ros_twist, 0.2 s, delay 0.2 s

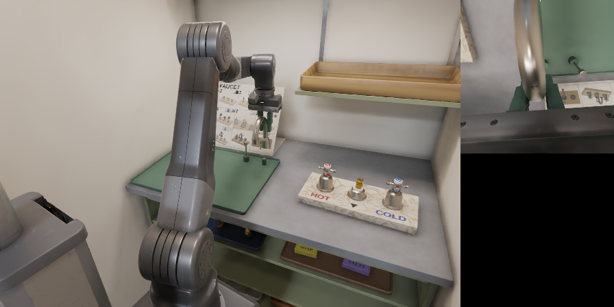R 658 138 189, 5 1 -100, -16 99 0, 20. Camera -201 -345 609, 70 53 -47, 58 -81 -6

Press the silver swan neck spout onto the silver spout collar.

twist: {linear: {x: -0.085, y: -0.193, z: 0.066}, angular: {x: 0.01, y: 0.03, z: -0.03}}
gripper: {position: 0.008}
